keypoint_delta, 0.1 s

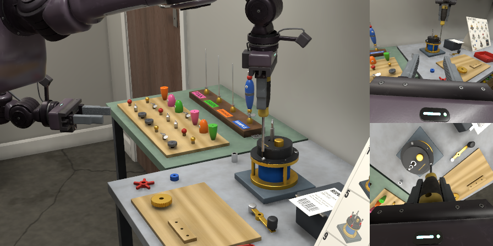R 157 458 1298, 0 100 0, -26 0 -97, 33. L -227 533 1443, 98 -1 -20, -20 0 -98, 49. Base. Camera 693, -1 36 93, 100 4 0

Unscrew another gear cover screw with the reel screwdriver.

R500499502501500463500500536 L500500500500500500500501500 B500500500
